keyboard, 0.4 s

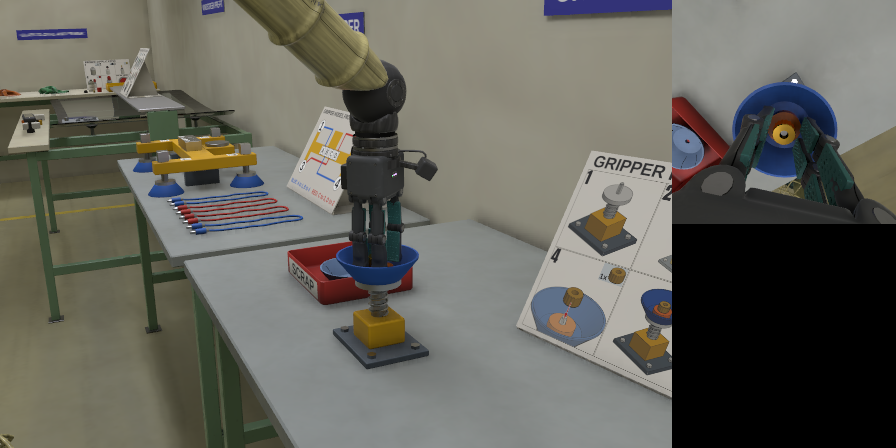R 51 311 954, 0 100 0, -49 0 -87, 37. Camera 458, -1 27 96, 100 3 0

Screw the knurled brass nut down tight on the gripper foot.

> a23 r62 s8 z30
